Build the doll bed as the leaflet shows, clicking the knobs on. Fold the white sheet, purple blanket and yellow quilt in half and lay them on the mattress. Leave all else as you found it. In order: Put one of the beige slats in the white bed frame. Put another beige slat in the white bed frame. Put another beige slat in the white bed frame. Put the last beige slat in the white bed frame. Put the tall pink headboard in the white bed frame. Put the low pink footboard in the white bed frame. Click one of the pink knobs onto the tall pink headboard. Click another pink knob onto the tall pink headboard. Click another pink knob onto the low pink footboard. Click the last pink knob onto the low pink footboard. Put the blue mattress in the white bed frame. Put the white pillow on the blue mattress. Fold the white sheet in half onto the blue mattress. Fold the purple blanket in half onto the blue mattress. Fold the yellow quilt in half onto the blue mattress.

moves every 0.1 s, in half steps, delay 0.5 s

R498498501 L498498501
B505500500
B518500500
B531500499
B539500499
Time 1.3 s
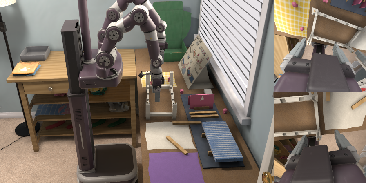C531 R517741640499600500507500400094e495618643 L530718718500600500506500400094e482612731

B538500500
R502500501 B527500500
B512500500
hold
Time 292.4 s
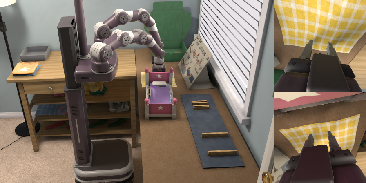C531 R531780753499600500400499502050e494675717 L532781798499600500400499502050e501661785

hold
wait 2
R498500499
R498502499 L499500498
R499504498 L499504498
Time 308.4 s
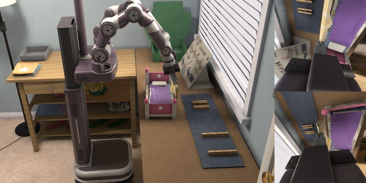C531 R548729656528596498404528503002e488620660 L549730701528596497404528503002e485629728

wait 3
R502498501 L501498502 B498500500
R508498502 L507498504 B496500500
R510496501 L510498503 B494500500
R514496502 L514496504 B492500500
R518498503 L519498505 B490500500
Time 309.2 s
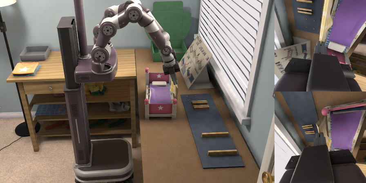C531 R548729656528596498404528503002e488620660 L549730701528596497404528503002e485629728

R522498502 L524498504500500500500 B488500500
R526498503 L526498505 B486500500
R528496503 L528498503 B485500500
R528498503 L528498503 B485500500
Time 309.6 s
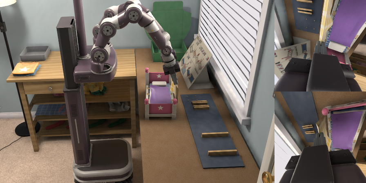C531 R548729656527596498404527503002e487621660 L549730701528596497404528503002e485630728

R528498503 L530498504 B485500501
R530498504 L532498505 B485500501
R528498503 L528498505 B485500500
R526498503 L526498505 B486500500
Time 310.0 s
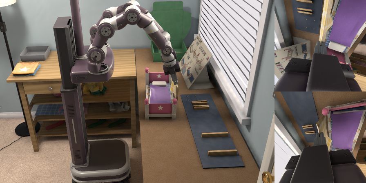C531 R549729656527596498404527503002e485623660 L550730702527596497404527503002e483633728

R522496504 L522498504 B487500500
R520498503 L522498504 B489500500
R518498503 L517498505 B491500500
R514498502 L514498504 B493500500
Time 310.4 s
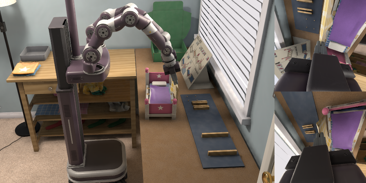C531 R549729657527596498404527503002e482626660 L550730702527596497404527503002e480637728

R508498502 L508498502 B495500500
R501498502
hold
hold
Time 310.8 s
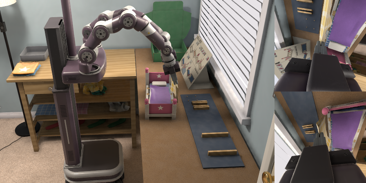C531 R549729657527596498404527503002e480629660 L550730702527596497404528503002e477641728

hold
hold
hold
hold
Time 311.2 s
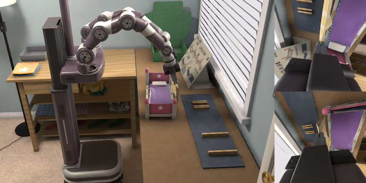C531 R549729657528596498404528503002e479631660 L550730702528596497404528503002e476643728

hold
hold
hold
hold
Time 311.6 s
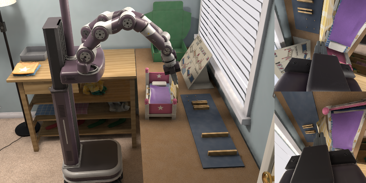C531 R549729657528596498404528503002e479630660 L550730702528596497404528503002e476643728

hold
hold
hold
hold
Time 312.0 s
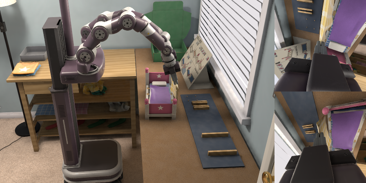C531 R549729657528596498404528503002e479630660 L550730702528596497404528503002e476643728

hold
hold
hold
R498502501 L498504501
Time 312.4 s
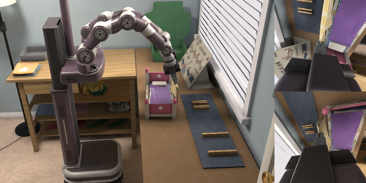C531 R549729657528596498404528503002e479630660 L550730702528596497404528503002e476643728

R496508501502500501500 L498510501
R496514501 L498516501
R496520501 L498520501
R493522502501500498500 L495522503
R489520503499500496500 L491520502501500498500
R481514501499500496500 L481514501501500496500
R475508500500500494500 L475508501500500492500
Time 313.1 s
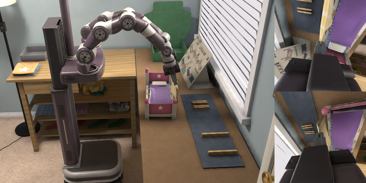C531 R549730657527596499404527503002e479631660 L550731702528596497404528503002e476643727

R473506499500500492500 L471506500498500491500
R471508500500500492500 L471508500498500491500
R473510499498500491500 L475510501500500492500
R475510500499500489500 L475512500501500490500
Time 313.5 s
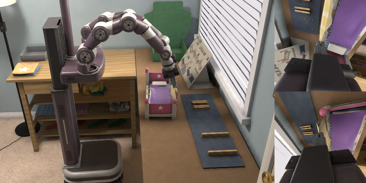C531 R547736657529596499404529503002e480633660 L549737702528596498404528503002e477646727

R475514500499500489500 L475514500499500489500
R473514499499500489500 L475516501499500489500
R475514500499500489500 L475516501501500490500
R477514500499500489500 L477516502499500489500
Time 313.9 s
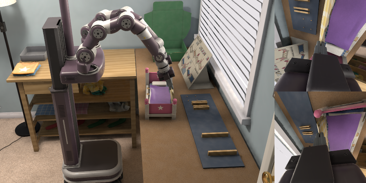C531 R542738657534594499406534503002e477631659 L543739701535594497406535502002e473641726

R475516500499500489500 L477516502499500489500
R475516500499500489500 L477516502499500489500
R475516500499500489500 L477516502499500489500
R475516501499502489500 L474516503499500489500
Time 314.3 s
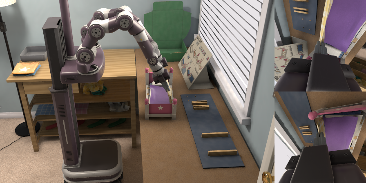C531 R536741656542591498409542503002e475630659 L538742701542591496409542502002e470640725

R477514502499502489500 L474516503499500489500
R477514502501500490500 L476516504499500489500
R475516501501500490500 L476516504499500489500
R475516501499500489500 L476516504499500489500
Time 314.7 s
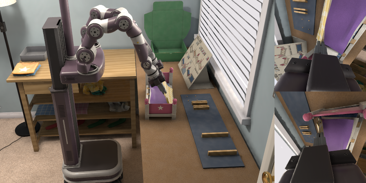C531 R532745656549587498413549502002e474632659 L533746701549587495413549502002e465643726

R477516502499500487500 L476518504499500487500
R477518502499500487500 L476518504499500487500e469530506
R475518500499500489500 L477518502499500489500
R475516500499500489500 L477518502499500489500e486516498
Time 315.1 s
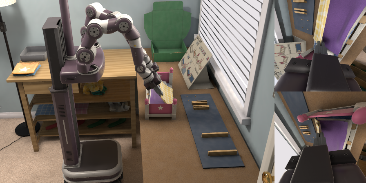C531 R527749656556583498417556503002e474635659 L528750701555583494417556502002e457649728

R477516502499500489500 L476516504499498489500e494508492
R477516502499500489500 L476516504499500489500e496506491
R479514501501500490500 L479516502500500492500e499506489
R481510501500500492500 L483512502500500494500e501504490
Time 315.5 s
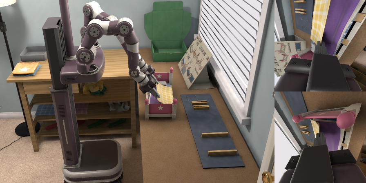C531 R522753657562578497422563502002e475639659 L523754702562578494422563501002e449657731

R485508500 L487506503500500494500e500504494
R492504500499502498500 L489504503e499502496
R494502500
hold
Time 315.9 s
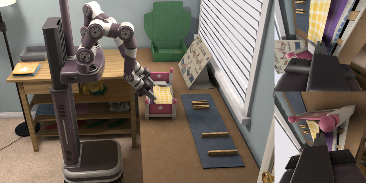C531 R517757657568573497427568502002e476645659 L519758702568573493427568501002e446659730

hold
hold
R500498500501500498515 L498498501500500500514
R500498500501500498509 L498498501500500500509
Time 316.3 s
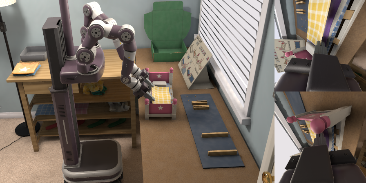C531 R515759657570571497429571502002e476649659 L516760702570571493429571501002e446660728

R498498501
hold
hold
hold
R498496501 L498498501
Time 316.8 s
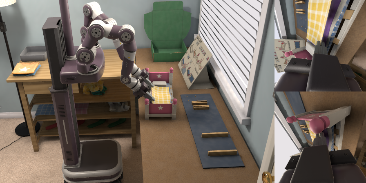C531 R515759657571571497430571502016e477650659 L516760702570571493429570501002e446660728

R494494500 L495496503
R491492502e496498499 L491492502e501490496
R491492502e494492500 L489490501
R489490501 L489490501
R487490501 L487490503
R485488502 L487488503
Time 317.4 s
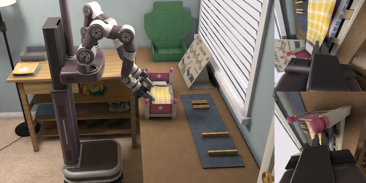C531 R515759657571570497430571502011e476650659 L516760702570571493429570501011e446660728

R483486502 L485488502
R483484502 L483484502
R481484501 L481482503
R485486502 L485486502
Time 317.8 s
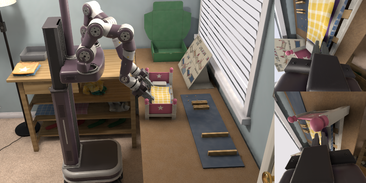C531 R513757657571570497430571502011e475648659 L514758702570571493429570501011e446658728

hold
R498498501
L499500502
hold
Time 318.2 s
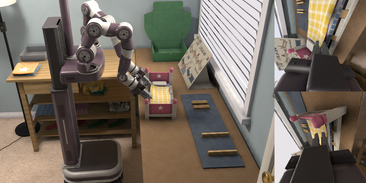C531 R510755657571570497430571502011e474646659 L511756702570571493429570501011e443655729

hold
hold
hold
R499498502 L497498503
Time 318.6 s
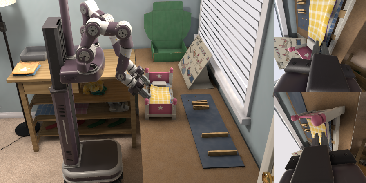C531 R508753657571570497430571502011e473644660 L510754703570571493429570501011e442653729

R499496504
hold
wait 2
R498494501499498502500 L499492502498500499500
R499486504501498504500 L499486504498500501500
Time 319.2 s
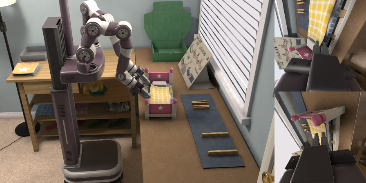C531 R508753657571570497430571502011e473644660 L510754703570571493429570501011e442653729

R498478506500500506500 L499478504496500505500
R498472506500500508540 L498472506496500507540
R499468504502500509540 L498466506496502507540
R501466504502500509540 L501466504495502509540
R501466504502498509540 L501466504497502510540
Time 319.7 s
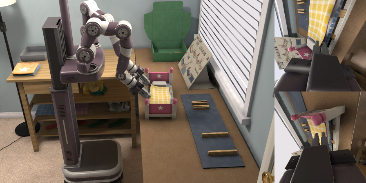C531 R508753658571571497429571502011e472643660 L510754703570571493429570501011e442653729

R500466506500498508540 L501466504497502510538
R501464504500500508514 L501466504497502510500
R501466504502500509500 L501466504497500510500
R501468504500500506500e465470501 L499470504498500508500
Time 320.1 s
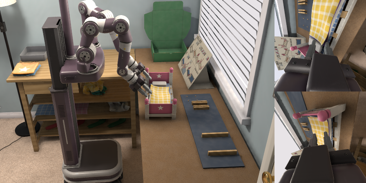C531 R508747659566575498425566502041e469635660 L510748704567574490426567499047e441647732

R499474502500500506500 L499474504498502506500
R499480502 L499480504498502506500
R499486502499500502500 L499488502
R499496502499500502500
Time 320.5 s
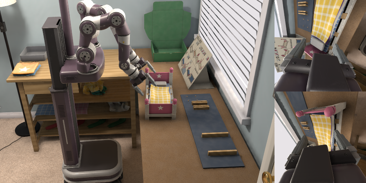C531 R509740659561579499421561502094e464626661 L510741705561578487421561499094e441639735

R499498502
hold
hold
B496500500
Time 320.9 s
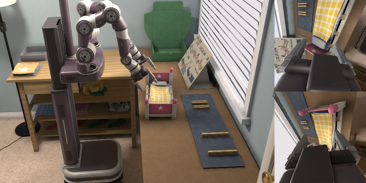C531 R509734660558581499419558503094e458621661 L510735705557581485418557499094e442633736

B485500500
L496496501 B470500500
B456500500
B448500499
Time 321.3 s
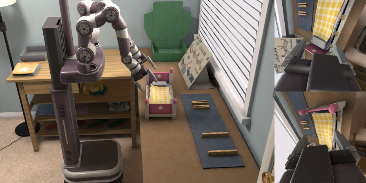C531 R509734660557582499418557502094e457620661 L510735705556582485418557499094e442632736

B446500499
B448500500
B457500500
B471500499
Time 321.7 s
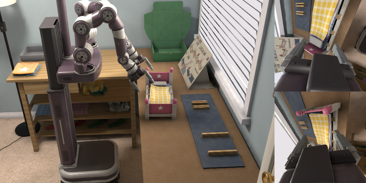C531 R501735660557582499418557502094e450620661 L503735705556582485417556499094e435632735

B486500500
hold
hold
hold
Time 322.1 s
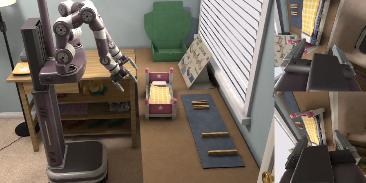C531 R476733658558582499418558503094e428620659 L478734703556581485418557499094e413632734

hold
hold
hold
hold
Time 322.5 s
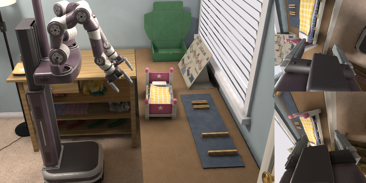C531 R472734657557582499418557503094e420620658 L473735702556581485418557499094e405632733

hold
hold
hold
hold
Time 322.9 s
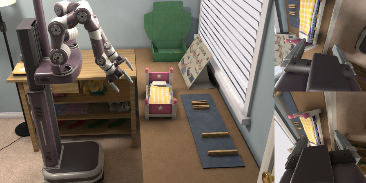C531 R471734657557582499418557503094e420620658 L473735702556581485418557499094e405632733

hold
hold
hold
hold
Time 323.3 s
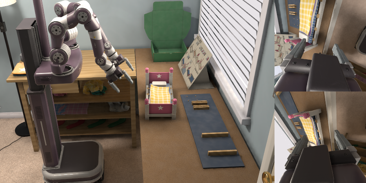C531 R472734657557582499418557503094e420620658 L474735702556582485418557499094e405632733

hold
hold
hold
hold
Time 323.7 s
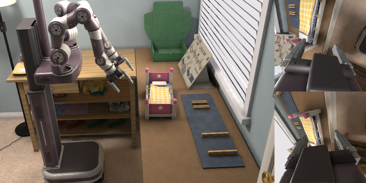C531 R472734657557582499418557503094e420620658 L473735702556581485418557499094e405632733

hold
hold
hold
hold
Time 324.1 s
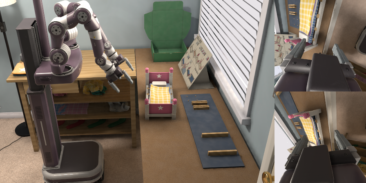C531 R472734657557582499418557503094e420620658 L473735702556581485418557499094e405632733

done
